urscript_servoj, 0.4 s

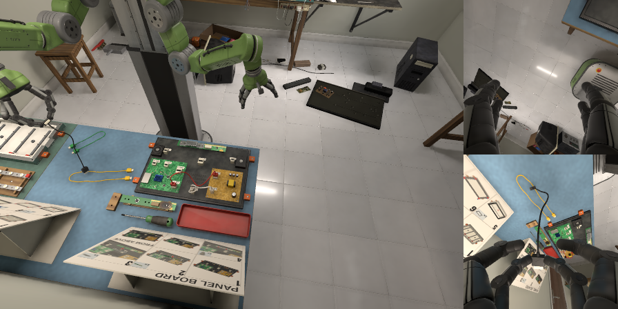R joints 4 -30 89 61 79 -139 -95, 485 -121 318, 19 40 -90, -91 43 0, 44, tips 18 -30 130, 18 30 131, -18 11 144, -18 -22 147. L joints 72 -14 19 116 44 -146 91, 124 523 176, -17 20 -96, 35 -90 -25, 126, tips 18 74 147, 18 -74 147, -18 -74 147, -18 74 147. Torso joints 816. Base. Camera 856 516 825, -55 -8 -83, -15 99 1
servoj([0.0648, -0.5224, 1.5524, 1.0686, 1.3745, -2.4241, -1.6515]) # right
rq_move(165) # right
set_thumb([0.018, -0.030, 0.130]) # right
set_index([0.018, 0.030, 0.131]) # right
set_middle([-0.018, 0.011, 0.144]) # right
set_ring([-0.018, -0.022, 0.147]) # right
servoj([1.2577, -0.2524, 0.3371, 2.0160, 0.7697, -2.5401, 1.5957]) # left
rq_move(0) # left
set_thumb([0.018, 0.074, 0.147]) # left
set_index([0.018, -0.074, 0.147]) # left
set_middle([-0.018, -0.074, 0.147]) # left
set_ring([-0.018, 0.074, 0.147]) # left
set_torso([0.816])
set_base([0.000, 0.000, 0.0000])

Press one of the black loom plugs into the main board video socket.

servoj([0.0604, -0.5039, 1.5435, 1.0559, 1.3682, -2.4195, -1.6522]) # right
rq_move(166) # right
set_index([0.018, 0.030, 0.130]) # right
set_middle([-0.018, -0.006, 0.135]) # right
set_ring([-0.018, -0.003, 0.140]) # right
servoj([1.2480, -0.2467, 0.3362, 2.0076, 0.7656, -2.5400, 1.6041]) # left
set_base([-0.055, -0.021, 0.0000])
